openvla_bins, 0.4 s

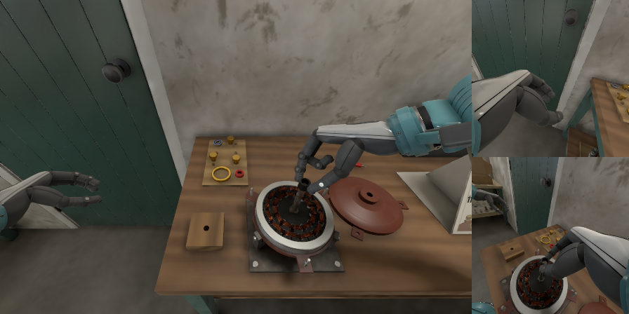R 125 40 318, -43 80 41, -50 -59 63, 6, tips 15 30 125, 16 60 126, 7 44 69. L -318 77 401, 63 22 75, 57 52 -64, 34, tips 15 -22 124, 21 -71 125, 4 -71 125. Base. Head 0 43. Camera 415, 0 -73 -68

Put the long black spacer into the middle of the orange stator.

128 130 130 128 128 128 0 129 129 129 128 128 128 128 128 128 128 128 128 128 128 128 91 128 128 128 128 128 128 128 128 128 128 128 128 128 128
